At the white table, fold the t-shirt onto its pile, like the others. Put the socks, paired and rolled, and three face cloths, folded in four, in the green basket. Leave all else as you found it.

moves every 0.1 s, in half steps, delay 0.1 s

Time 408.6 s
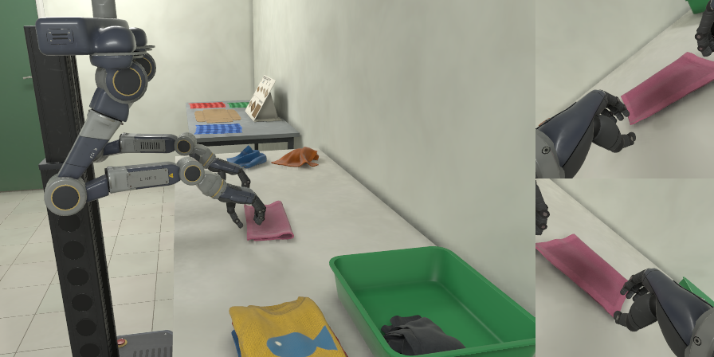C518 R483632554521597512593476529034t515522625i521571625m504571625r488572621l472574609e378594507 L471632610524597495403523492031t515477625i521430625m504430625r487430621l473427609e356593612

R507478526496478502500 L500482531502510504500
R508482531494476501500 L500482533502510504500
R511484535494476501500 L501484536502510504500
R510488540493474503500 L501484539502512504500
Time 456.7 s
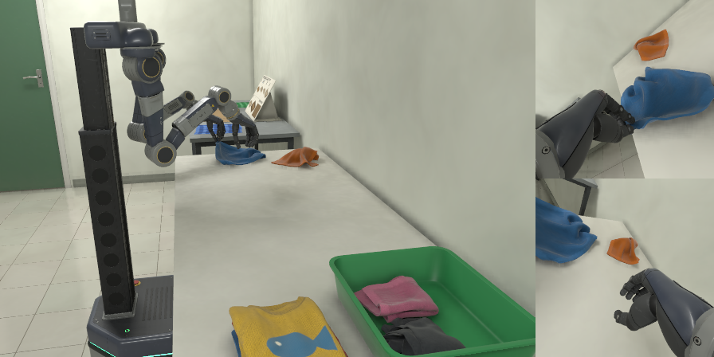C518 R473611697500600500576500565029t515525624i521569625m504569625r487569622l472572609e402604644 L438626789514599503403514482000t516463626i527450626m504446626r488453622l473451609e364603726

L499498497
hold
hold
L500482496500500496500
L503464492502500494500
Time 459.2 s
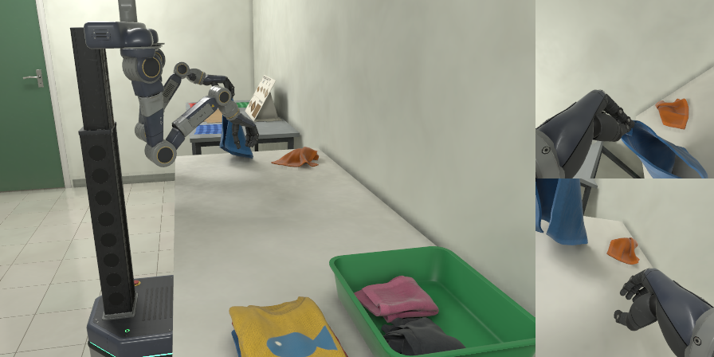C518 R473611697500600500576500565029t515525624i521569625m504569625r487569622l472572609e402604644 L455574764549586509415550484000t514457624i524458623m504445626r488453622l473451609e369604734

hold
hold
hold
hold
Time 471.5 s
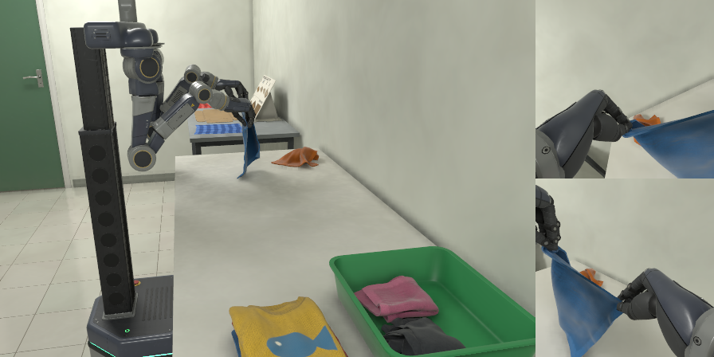C518 R478585683527587542589461524000t515540625i521554627m504553626r487548621l472549609e388604632 L472575731549587499416547474000t510456624i518457623m503444627r488453622l473451609e378605741

R504458474490510486500 L494494484498500499500
R504462479490510489500 L493496488497498501500
R503468481492508490500 L492496490
R501480487
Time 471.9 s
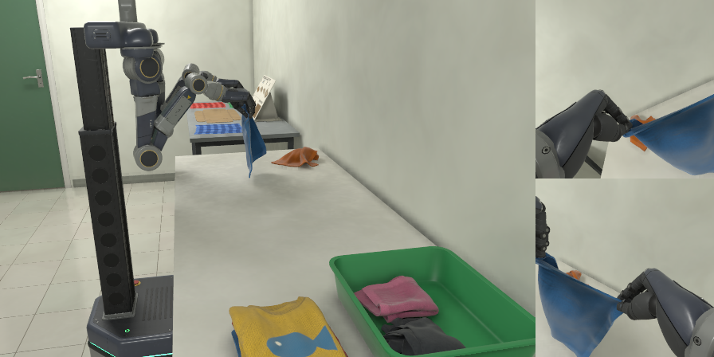C518 R479576677538587533586454521000t516541625i521555627m504553626r487548621l472549609e393605635 L471574726549587497416547473000t510456624i518457623m503444627r488453622l473451609e380605741

hold
hold
hold
hold
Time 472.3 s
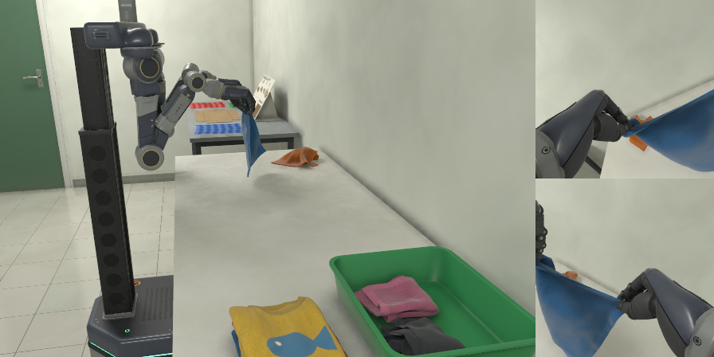C518 R479574677540586532586453521000t516542625i521554627m504553626r487548621l472549609e394605636 L471574725549587497416547473000t510456624i518457623m503444627r488453622l473451609e381605741

R501498503498500499500 L500500504
R500498507 L502500504
hold
R499500502
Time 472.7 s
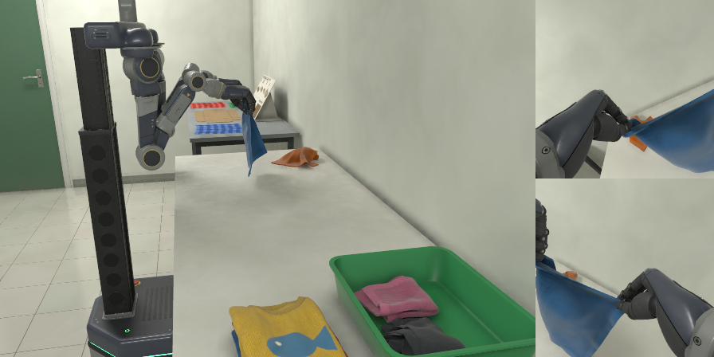C518 R480574677540586531586453521000t516542625i521554627m504553626r487548621l472549609e395605637 L471574725549587497416547473000t510456623i518457623m503444627r488453622l473451609e382605741

L498500503
hold
hold
B500497500
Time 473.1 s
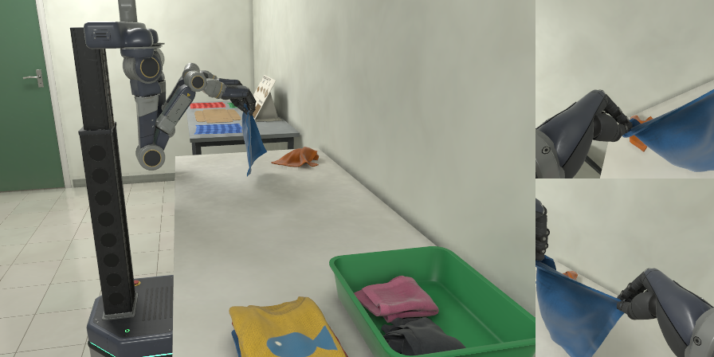C518 R480574677540586531586453521000t516542625i521554627m504553626r487548621l472549609e395605637 L471574725549587497416547473000t510456623i518457623m503444627r488453622l473451609e382605741

B500492500
R499500497500500500500 B499485500
B499478500
B499471500
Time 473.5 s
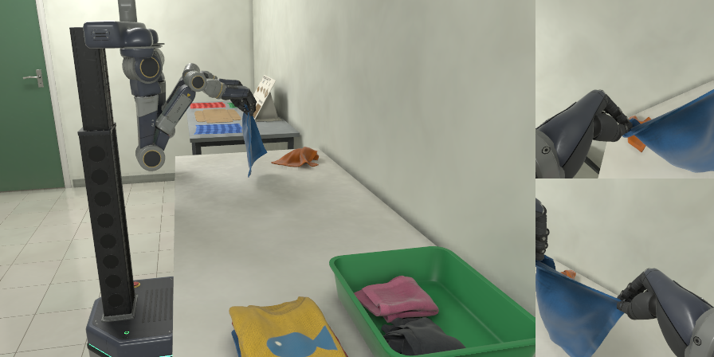C518 R480574674540586530586453521000t516542625i521554627m504553626r487548621l472549609e395605634 L472574722549587497416547473000t510456623i518457623m503444627r488453622l473451609e383605738

B499465500
B499460501
B499455501
B498450500
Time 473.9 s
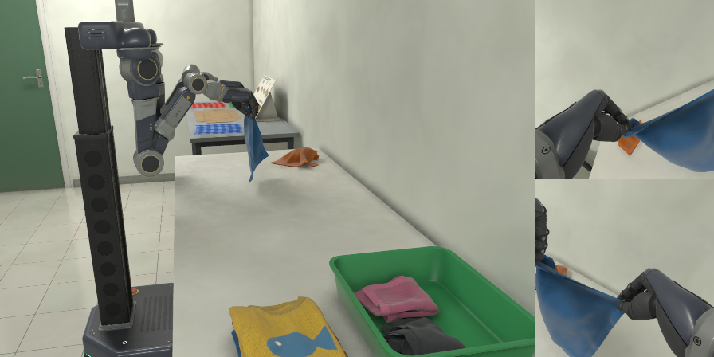C518 R483574657540586531586453521000t516542625i521554627m504553626r487548621l472549609e398605619 L474574705549587497416547473000t510456623i518457623m503444627r488453622l473451609e385605723

B498445500
B498441500
B498438501
B498435501
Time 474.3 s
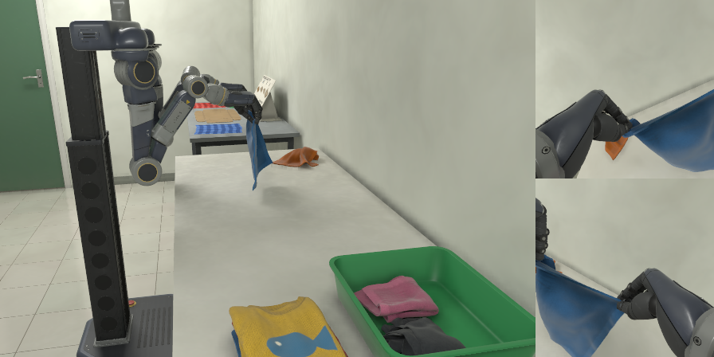C518 R486574632540586531586453521000t516542625i521554627m504553626r487548621l472549609e401605595 L478574680549587497416547473000t510456623i518457623m503444627r488453622l473451609e388605699

B498433500
B498432500
B498432500
B498432501
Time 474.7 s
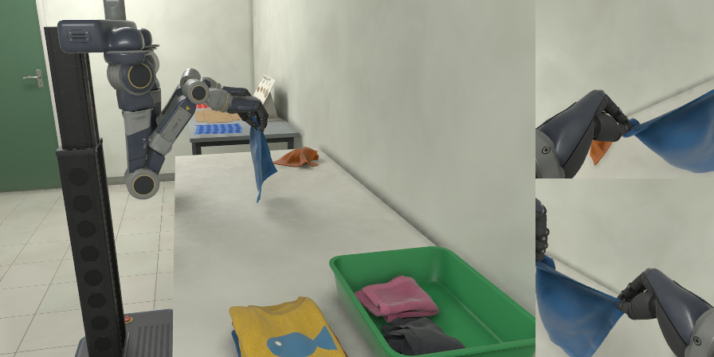C518 R491574602540586531586453521000t516542625i521554627m504553626r487548621l472549609e406605565 L483574650549587498416547473000t510456623i518457623m503444627r488453622l473451609e393605669

B498432501
B498434501
B498436500
B498438500
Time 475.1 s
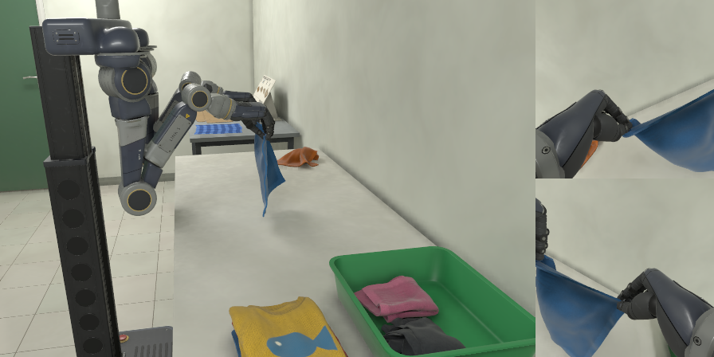C518 R496574573540586531586453521000t516542625i521554627m504553626r487548621l472549609e411605536 L487574621549587498416547473000t510456623i518457623m503444627r488453622l473451609e397605639

B498441500
B498446501
B498450501
B498455500
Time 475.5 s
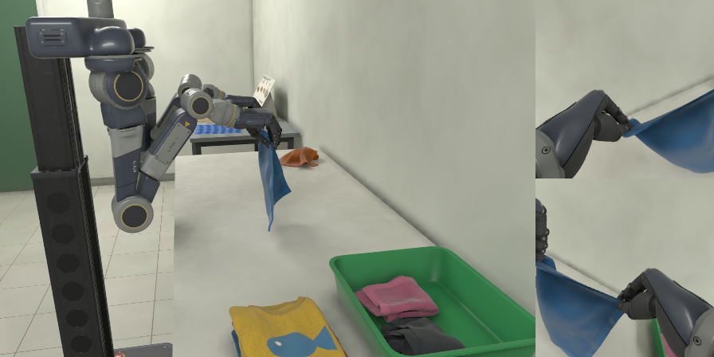C518 R499574550540586531586453521000t516542625i521554627m504553626r487548621l472549609e414605509 L491574598549587498416547473000t510456623i518457623m503444627r488453622l473451609e401605613

R497498505 B499460500
B499466500
B499473500
B499479500
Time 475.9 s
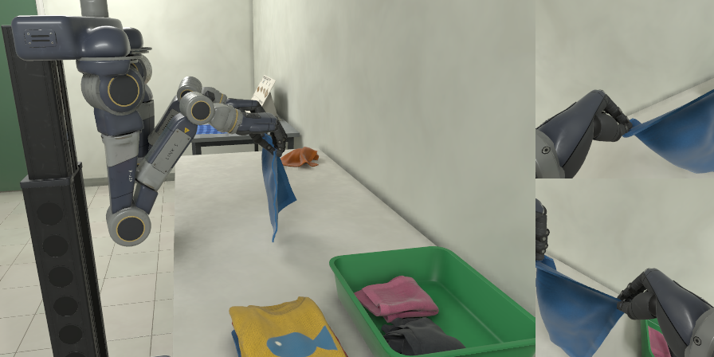C518 R502574530540586531586453521000t516542625i521554627m504553626r487548621l472549609e417605491 L494574578549587498416547473000t510456623i518457623m503444627r488453622l473451609e404605595

B500485500
B500492500
hold
hold
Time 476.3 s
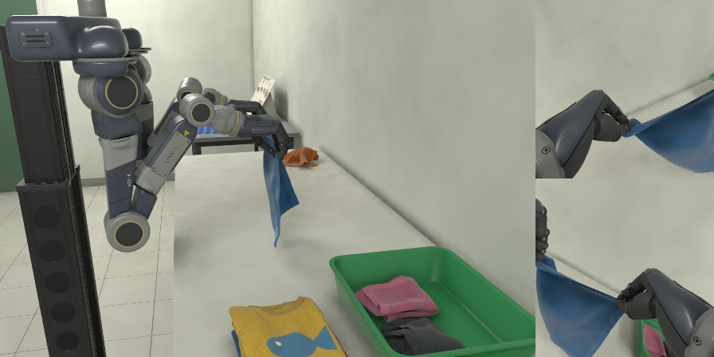C518 R503574525540586531586453521000t516542625i521554627m504553626r487548621l472549609e419605485 L494574573549587498416547473000t510456623i518457623m503444627r488453622l473451609e405605588

hold
hold
hold
L499498497500500500500
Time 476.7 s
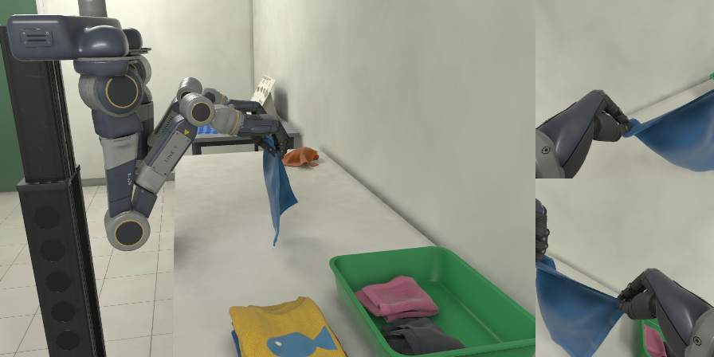C518 R503574526540586531586453521000t516542625i521554627m504553626r487548621l472549609e418605485 L494574574549587498416547472000t510456623i518457623m503444627r488453622l473451609e405605589

hold
L496500502
hold
hold
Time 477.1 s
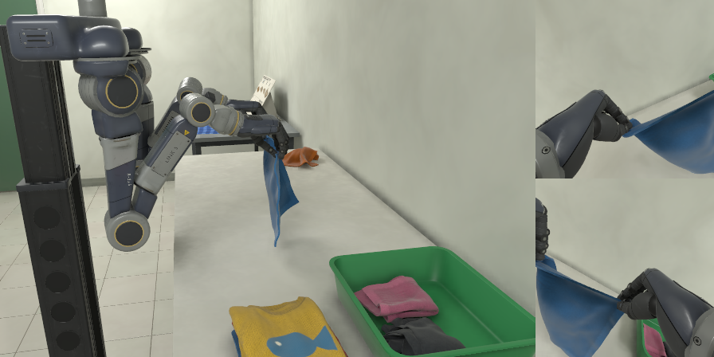C518 R503574526540586531586453521000t516542625i521554627m504553626r487548621l472549609e418605485 L494574573549587497416547472000t510456623i518457623m503444627r488453622l473451609e405605588

hold
hold
hold
hold
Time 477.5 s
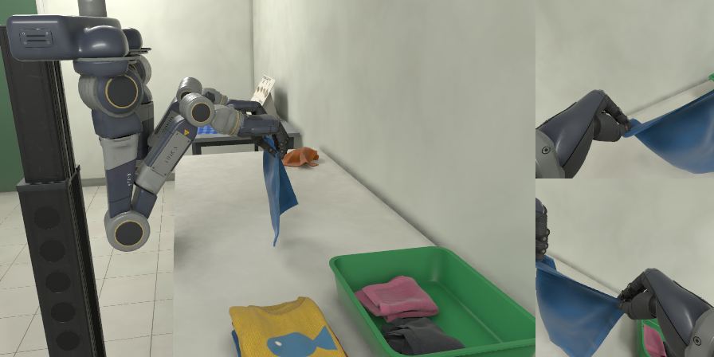C518 R503574526540586531586453521000t516542625i521554627m504553626r487548621l472549609e418605485 L494574573549587497416547472000t510456623i518457623m503444627r488453622l473451609e405605588

hold
hold
L498500503
hold
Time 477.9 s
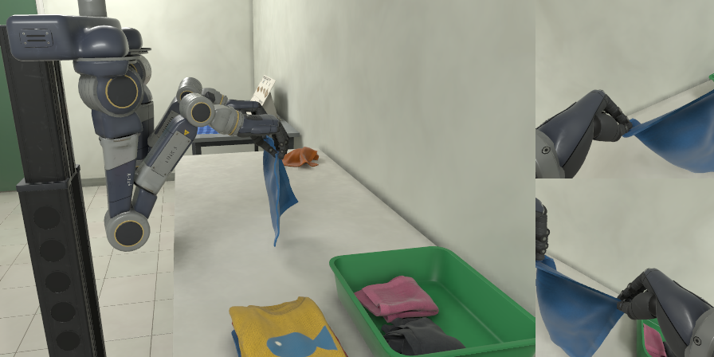C518 R503574526540586531586453521000t516542625i521554627m504553626r487548621l472549609e418605485 L494574573549587497416547472000t510456623i518457623m503444627r488453622l473451609e405605588

hold
hold
hold
hold
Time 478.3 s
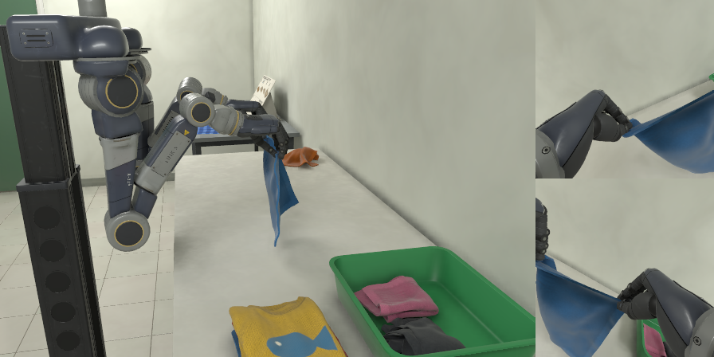C518 R503574526540586531586453521000t516542625i521554627m504553626r487548621l472549609e418605485 L494574573549587497416547472000t510456623i518457623m503444627r488453622l473451609e405605588

hold
hold
hold
hold
R531494515499500502500 L531494515
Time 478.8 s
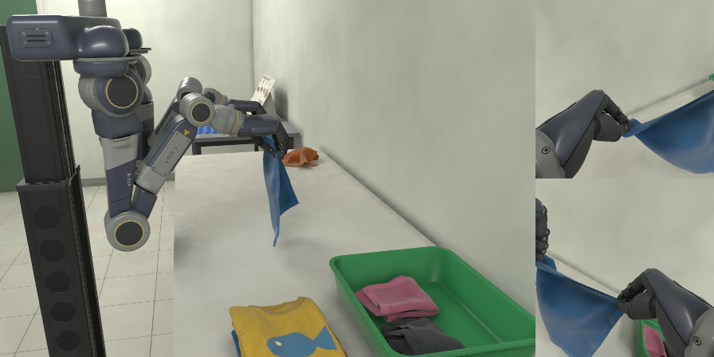C518 R503574526540586531586453521000t516542625i521554627m504553626r487548621l472549609e418605485 L494574573549587497416547472000t510456623i518457623m503444627r488453622l473451609e405605588

R564488529500500504500 L565488525501500503500
R579486536501502506500 L581488530498500506500
R577488535500502504500 L578490531498500506500
R566492530500500504500 L565492525500500504500
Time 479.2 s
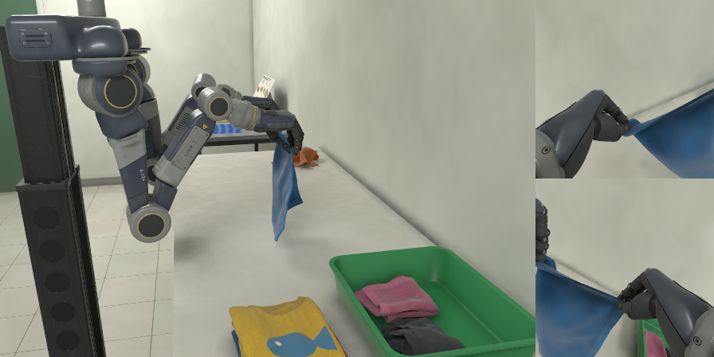C518 R514572530538588530587455520000t516542625i521554627m504553626r487548621l472549609e431603495 L506572577547588497415545472000t510456623i518457623m503443627r488453622l473451609e418603589

R554494523 L552494519501500503500
R551496521499498502500 L550496518499500502500
R553498522498498503500 L553500517498500503500
R555500521500500504500 L555502518500500504500
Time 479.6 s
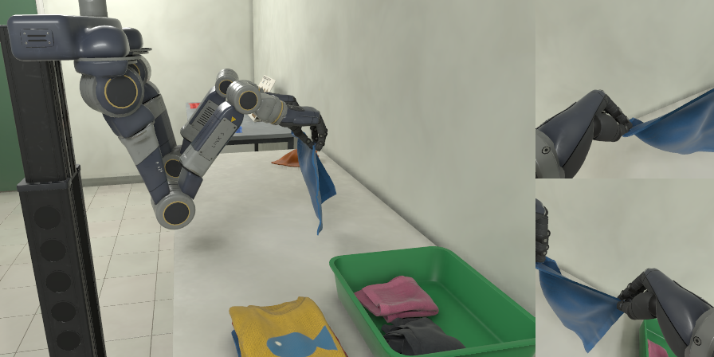C518 R528571535535589529588458521000t516542625i521554627m504553626r487548621l472549609e442599502 L520571581545589496414542472000t510456623i518457623m503443627r488453622l473451609e429599591

R552506519 L550504518500500504500
R535526515501500503500 L535526513
R513548509500500504500 L515548507499500502500
R482554498 L484554499
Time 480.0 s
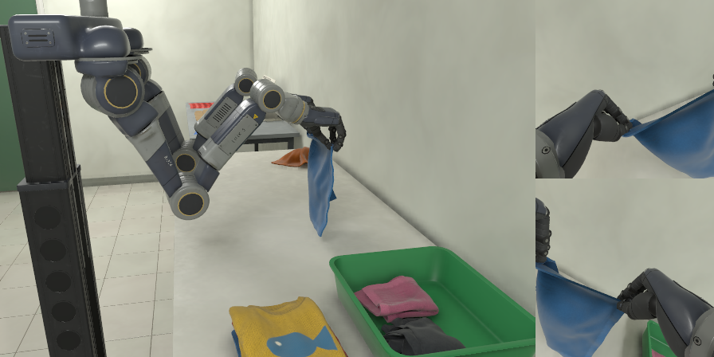C518 R539574540532590529590462521000t516542625i521554627m504553626r487548621l472549609e448595505 L531574585541591496412539471000t510456623i518457623m503443627r488453622l473451609e435596593

R459550493 L461550494
R452548490 L450548492
R450548489 L450548489
R452548490 L452548490
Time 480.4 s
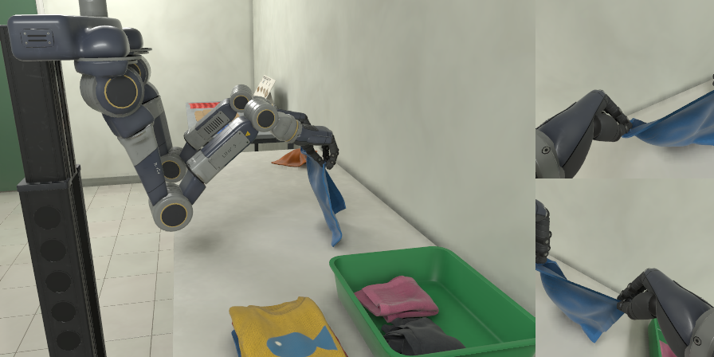C518 R533586539531591529590463521000t516542625i521554627m504553626r487548621l472549609e438601499 L524586584541591495412538471000t510456623i518457623m503443627r488453622l473451609e422601591

R452546490 L452546490
R452544490 L450544492
R450542492 L450542489
R450542492 L450542489
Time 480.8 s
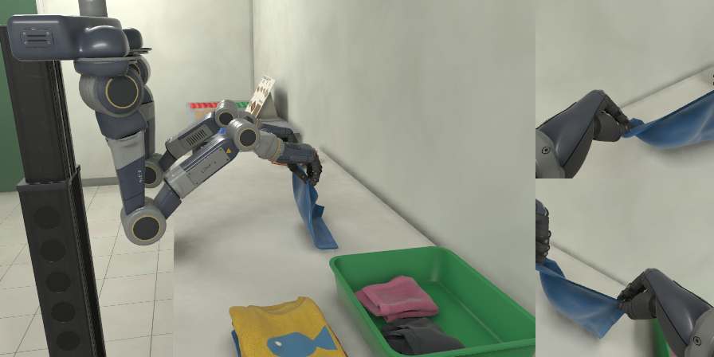C518 R524596537531591529590462521000t516542625i521554627m504553626r487548621l472549609e424604489 L515596583541591495412538471000t510456623i518457623m503443627r488453622l473451609e406605589

R450544492 L450544492
R452544490 L453544492
R454544490 L456544491
R456544491 L454544490499500502500
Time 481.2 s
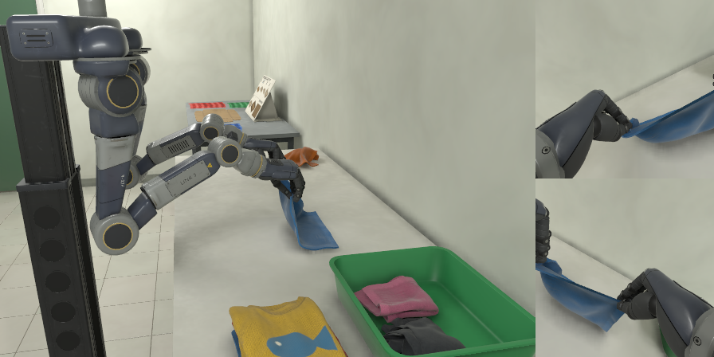C518 R513605535531591529590462521000t516542625i521554627m504553626r487548621l472549609e412604478 L504605581541591496412538471000t510456623i518457623m503443627r488453622l473451609e389604586

R455544493 L453544492
R453544492 L455544493
R454544490 L456544491
R456542491 L456542491
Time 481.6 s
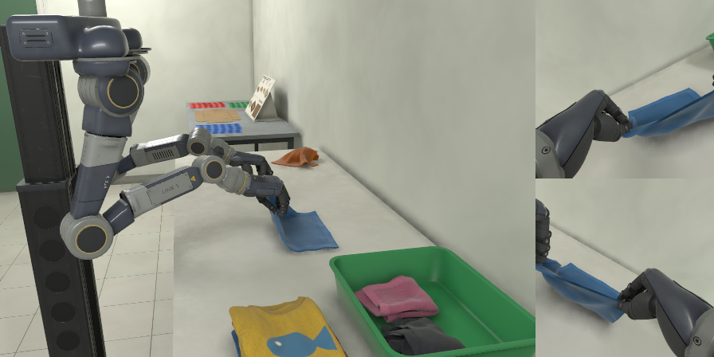C518 R502617533531591529590462521000t516542625i521554627m504553626r487548621l472549609e401601468 L493617579540591495412537471000t510456623i518457623m503443627r488453622l473451609e374600584

R458540492e469480463 L458542492
R458540492 L458542492
R461538494 L459538493
R476524497 L474522496
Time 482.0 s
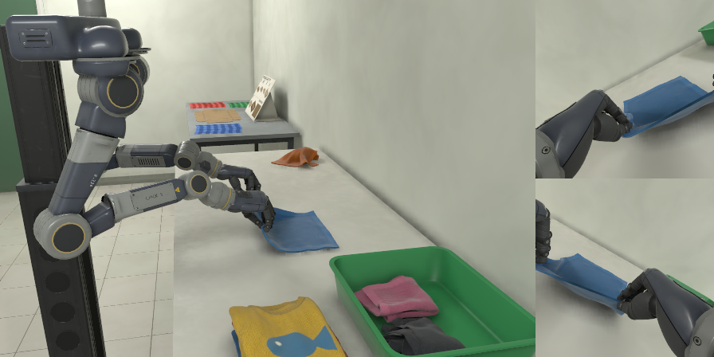C518 R492626531531591529590462521000t516542625i521554627m504553626r487548621l472549609e393596460 L484626577540591495412537471000t510456623i518457623m503443627r488453622l473451609e362595582

hold
hold
R500500500
hold
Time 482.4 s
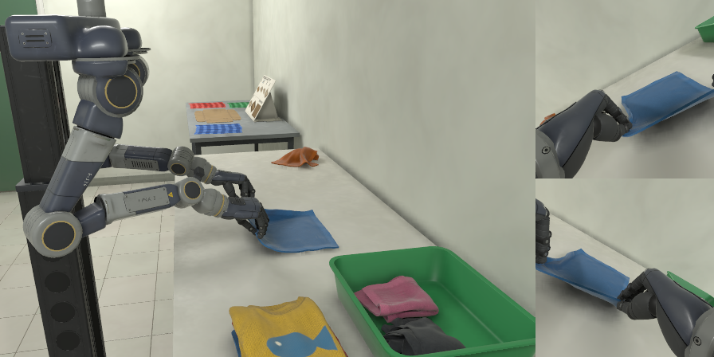C518 R489629531531591529590462521000t516542625i521554627m504552626r487548621l472549609e391595459 L481629576540591495412537471000t510456623i518457623m503443627r488453622l473451609e359593581

hold
L499498502
L501498503
hold
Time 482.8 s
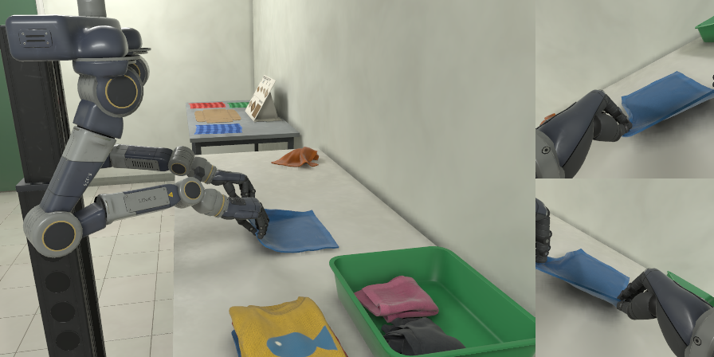C518 R489629531531591529590463521000t516542625i521554627m504552626r487548621l472549609e391595459 L481629576540591495412537471000t510456623i518457623m503443627r488453622l473451609e359593581

hold
hold
R493510500498500503500 L491516499502498511500
R488522500497500508500 L484532499503498521500
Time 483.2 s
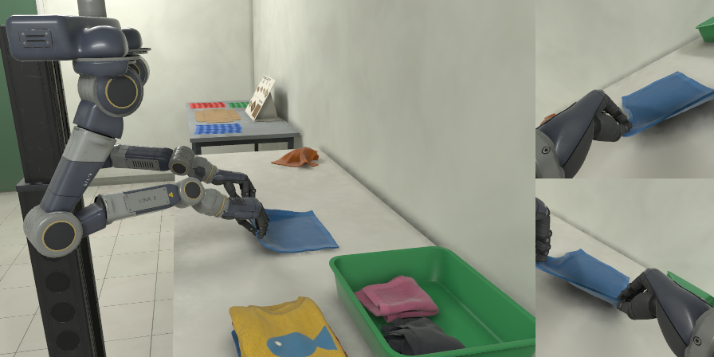C518 R489630531531591529590463521000t516542625i521554627m504552626r487548621l472549609e391595459 L481629577539592495412536471000t510456623i518457623m503443627r488453622l473451609e359593581

R488528500499500509500 L483536501504498524500
R490526501497500508500 L485534502502496523500
R493516500 L490520501503498514500
L496506500501500506500
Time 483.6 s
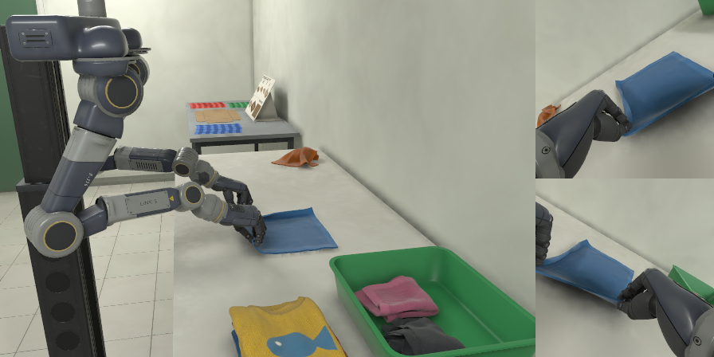C518 R487635531525593527592469522000t516542625i521554627m504552626r487548621l472549609e391595459 L477637577523597498407522469000t510456623i518457623m503443628r488453622l473451609e363595581

hold
hold
L499498502
Lt507483493i502503498m501507495r499495501l498496501
L500498504499500502500t506503499i501490502m501495498r499485501l498487501
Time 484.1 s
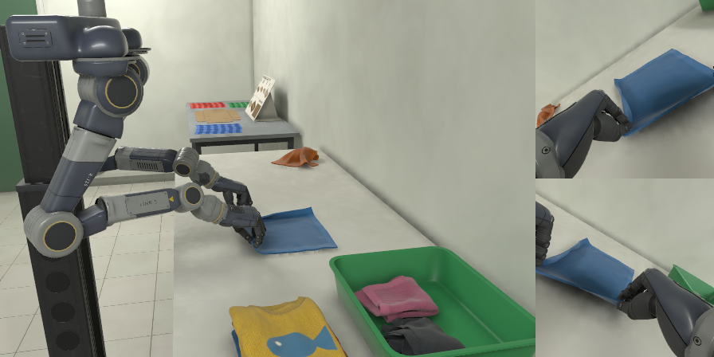C518 R487636531525593527592469522000t516542625i521554627m504552626r487548621l472549609e391595459 L477637577522597498407521469000t510456623i518457623m503443628r488453622l473451609e363595582

Lt505522502i501473503m501489498r499477501l499475500
L499498502499500502500t504527502i501474502m501487498r500482500l501480500
Lt504524501i501480501m501486499r501491499l501489499
L500498500499500502500t501509499i501485499m501490498r501494499l501494499
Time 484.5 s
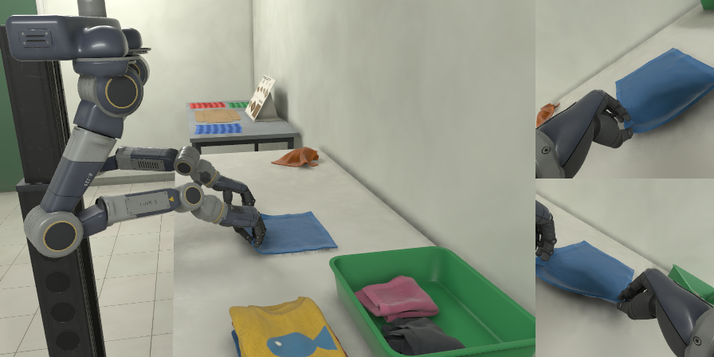C518 R487636531525593527592469522000t516542625i521554627m504552626r487548621l472549609e391595459 L477637577521598498407519469023t514472625i520436625m504431626r487432623l471429610e364596582

L499498502501502503500i500489499m500494499
L498488503501508503500t499499500i500492499
L496478507501516503500i500496500m500501500
L495476508502518504500m500502501
